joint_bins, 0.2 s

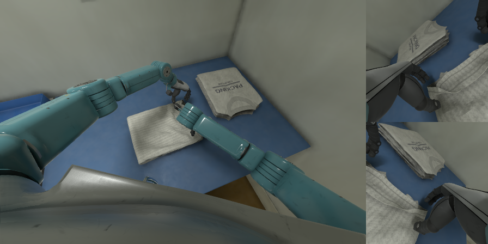R joints 41 -2 -67 81 6 -108 115, 425 0 59, -4 14 -99, 60 -79 -14, 60, tips 15 10 124, 21 84 125, 4 85 125. L joints 64 17 -71 46 76 -50 -28, 595 133 61, -9 10 -99, -65 75 13, 60, tips 15 -9 124, 21 -84 126, 4 -84 125. Torso joints 388. Base. Head 12 58. Camera 110 14 630, 52 11 -85, 21 -98 0

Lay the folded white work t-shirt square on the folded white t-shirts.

132 128 122 123 136 131 133 159 128 128 128 128 128 128 128 128 128 127 126 128 125 129 129 124 160 128 128 128 128 128 128 128 128 128 128 128 128 128 128 128
